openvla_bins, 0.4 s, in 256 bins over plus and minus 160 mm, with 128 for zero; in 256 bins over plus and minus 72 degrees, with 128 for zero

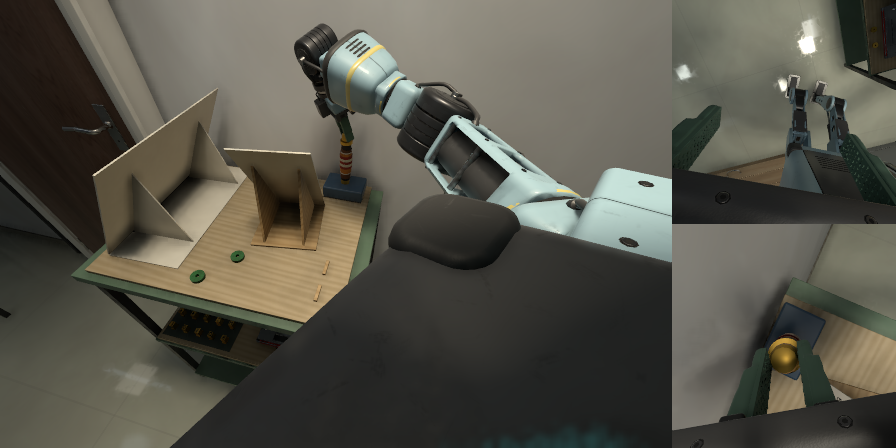R 28 -237 718, 32 56 76, 38 66 -65, 25. L -312 198 42, 0 70 71, 70 -51 50, 110. Base. Head -46 46. Camera 556, 0 -70 -71

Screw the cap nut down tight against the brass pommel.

128 128 128 128 128 128 83 128 128 128 128 128 128 255 128 128 128 128 128
